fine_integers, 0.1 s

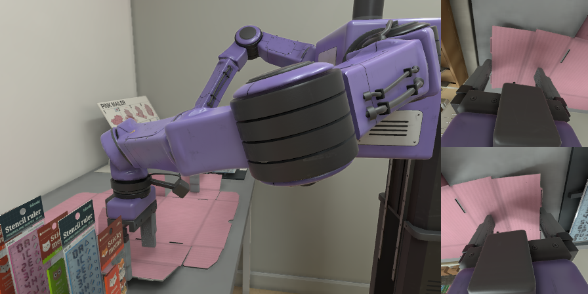R 469 -177 15, 0 2 -100, -6 -100 -2, 94. L 492 267 35, 0 1 -100, -5 -100 -1, 94. Base. Camera 267 735 358, 14 -96 -23, -99 -14 -1
46910,-17671,1547,-31180,902,82,9400,49247,26666,3458,-31264,733,23,9400,0,0,0

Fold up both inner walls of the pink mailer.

46987,-17335,1425,-31045,899,65,9281,49122,24230,6460,-31385,783,-1,9277,5,0,2
